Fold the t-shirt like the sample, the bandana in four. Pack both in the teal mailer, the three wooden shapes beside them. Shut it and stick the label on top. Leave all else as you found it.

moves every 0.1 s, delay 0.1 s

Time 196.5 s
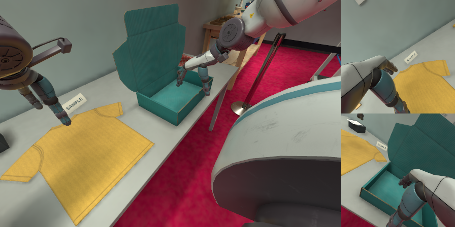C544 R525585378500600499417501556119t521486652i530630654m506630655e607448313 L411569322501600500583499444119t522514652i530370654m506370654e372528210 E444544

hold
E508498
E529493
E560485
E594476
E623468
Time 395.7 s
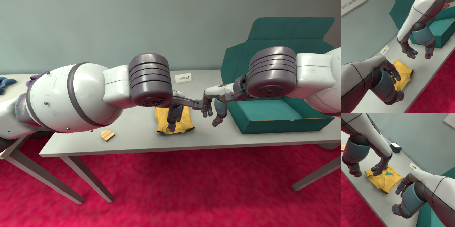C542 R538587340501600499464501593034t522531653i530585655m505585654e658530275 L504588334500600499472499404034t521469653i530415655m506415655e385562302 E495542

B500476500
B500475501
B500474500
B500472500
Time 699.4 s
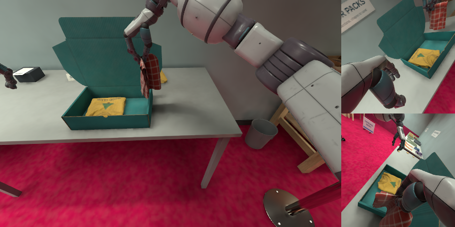C542 R464551389505600499400505503000t520552651i528569655m505565653e571535332 L345564351500600500466500406059t521482653i530402655m506402655e330538218 E495542

R454502499501500502500
R454503499
R454503499e464497500
R454503499501500501500e464494499
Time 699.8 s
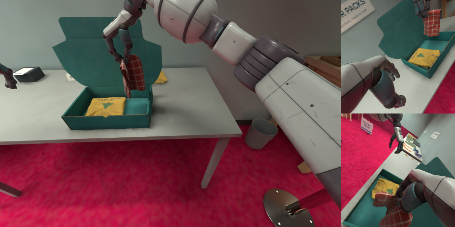C542 R445552389503600500400503503000t520552651i528569655m505565653e555534333 L345564351500600500466500406059t521482653i530402655m506402655e330538218 E495542

R454503498501500502500e463494499
R454504498
R454505498500500502500
R456506498e462493494
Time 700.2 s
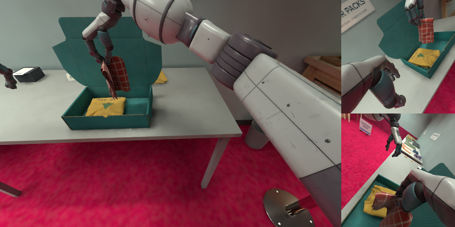C542 R426553388502600500400502503000t520552651i528569655m505565653e538532332 L345564351500600500466500406059t521482653i530402655m506402655e330538218 E495542

R464506499e472487494
R475503499e482485495
R488501500501500501500e493492497
Re500496499
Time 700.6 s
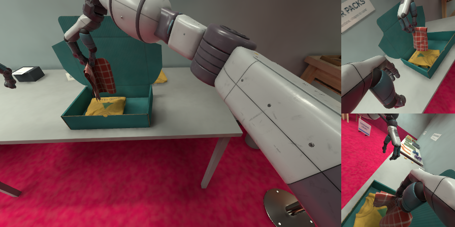C542 R412555387501600499400501503000t520552651i528569655m505565653e528526330 L345563350500600500466500406059t521482653i530402655m506402655e330538218 E495542

hold
hold
R500500500
hold
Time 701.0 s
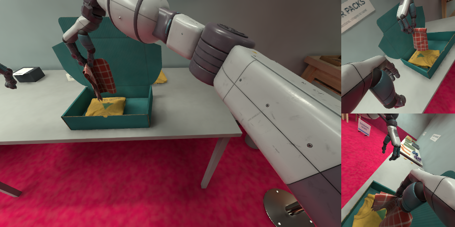C542 R412555388500600500400500503000t520552651i528569655m505565653e528527330 L345563350500600500466500406059t521482653i530402655m506402655e329538218 E495542

hold
hold
R500500500
hold
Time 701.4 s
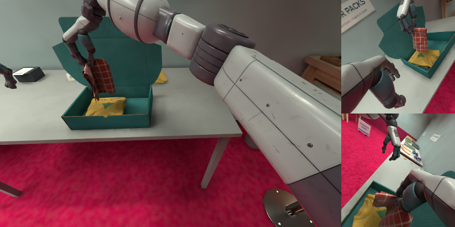C542 R412555388500600500400500503000t520552651i528569655m505565653e529527330 L345563350500600500466500406059t521482653i530402655m506402655e330538218 E495542

hold
hold
hold
hold
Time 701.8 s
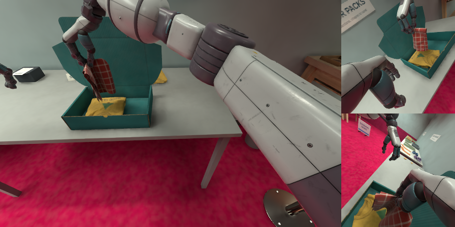C542 R412555388500600500400500503000t520552651i528569655m505565653e529527330 L345564350500600500466500406059t521482653i530402655m506402655e330538218 E495542

hold
hold
hold
hold
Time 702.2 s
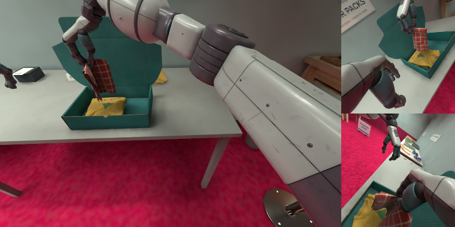C542 R412555388500600500400500503000t520552651i528569655m505565653e529527330 L345564350500600500466500406059t521482653i530402655m506402655e330538218 E495542

hold
hold
hold
hold
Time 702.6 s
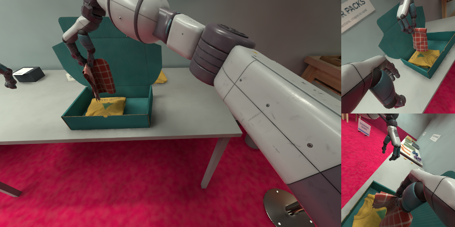C542 R412555388500600500400500503000t520552651i528569655m505565653e529527330 L345564350500600500466500406059t521482653i530402655m506402655e330538218 E495542

hold
hold
hold
hold
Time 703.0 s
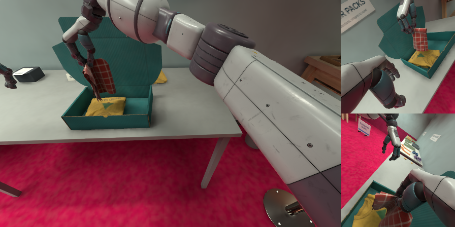C542 R412555388500600500400500503000t520552651i528569655m505565653e529527330 L345564350500600500466500406059t521482653i530402655m506402655e330538218 E495542

hold
hold
R501500500 B500501500
R502500500 B500502500
